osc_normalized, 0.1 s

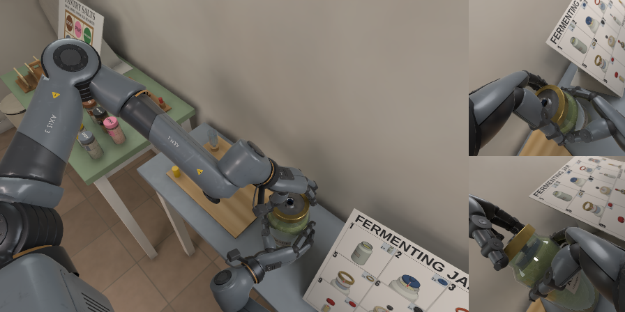R 543 62 909, 80 59 -8, 59 -80 1, 96, tips 17 -14 121, 29 110 122, 6 105 125, -18 105 121. L 549 70 986, 0 2 -100, -92 39 1, 96, tips 17 13 122, 29 -106 123, 6 -106 125, -13 -40 67. Base. Camera 244 -160 1630, 36 52 -77, 78 -62 -6

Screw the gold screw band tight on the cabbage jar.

[0.000, 0.000, 0.000, 0.000, 0.000, 0.000, -0.86, 0.000, 0.000, 0.000, 0.000, 0.000, 0.000, 0.000, 0.000, 0.000, 0.000, 0.000, 0.000, 0.001, -0.004, -0.001, 0.002, -0.006, 0.319, -1.00, 0.000, 0.000, 0.000, 0.000, 0.000, 0.000, 0.000, 0.000, 0.000, 0.000, 0.000, 0.000, 0.000, 0.000, 0.000]
